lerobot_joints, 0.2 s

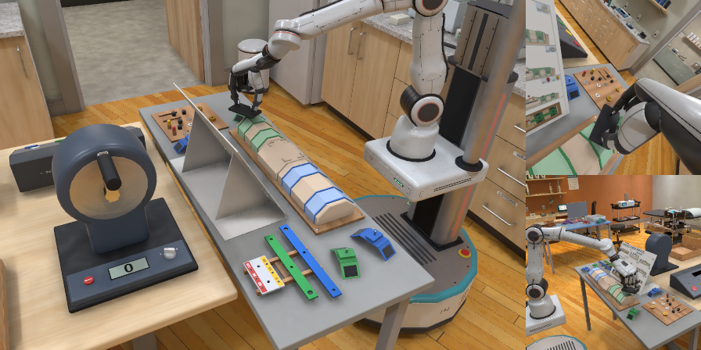R joints 20 4 107 -47 49 48, 586 -263 125, 3 0 -100, 49 -87 1, 32, tips 21 31 177, 21 105 178, 9 64 89, -15 60 80, -31 60 72. Torso joints 321. Base. Camera 1107 1013 825, -34 -73 -59, -91 41 2
{"j1.pos": 20.1, "j2.pos": 4.4, "j3.pos": 107.4, "j4.pos": -47.1, "j5.pos": 49.1, "j6.pos": 48.3, "grip.pos": 24, "thumb_x.pos": 20.9, "thumb_y.pos": 30.6, "thumb_z.pos": 176.7, "index_x.pos": 21.4, "index_y.pos": 104.5, "index_z.pos": 178.1, "middle_x.pos": 8.8, "middle_y.pos": 64.1, "middle_z.pos": 88.9, "ring_x.pos": -14.6, "ring_y.pos": 60.4, "ring_z.pos": 79.7, "little_x.pos": -31.2, "little_y.pos": 59.6, "little_z.pos": 72.5, "t1.pos": 320.5, "forward.pos": 0.0, "left.pos": 0.0, "turn_left.pos": 0.0}

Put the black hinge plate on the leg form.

{"j1.pos": 12.6, "j2.pos": 2.7, "j3.pos": 109.1, "j4.pos": -53.5, "j5.pos": 59.1, "j6.pos": 58.8, "grip.pos": 13, "thumb_x.pos": 21.4, "thumb_y.pos": 38.3, "thumb_z.pos": 175.7, "index_x.pos": 21.9, "index_y.pos": 97.5, "index_z.pos": 177.2, "middle_x.pos": 8.8, "middle_y.pos": 64.1, "middle_z.pos": 88.9, "ring_x.pos": -14.9, "ring_y.pos": 60.9, "ring_z.pos": 79.3, "little_x.pos": -30.6, "little_y.pos": 59.5, "little_z.pos": 72.6, "t1.pos": 320.6, "forward.pos": 0.1, "left.pos": 0.0, "turn_left.pos": 0.0}
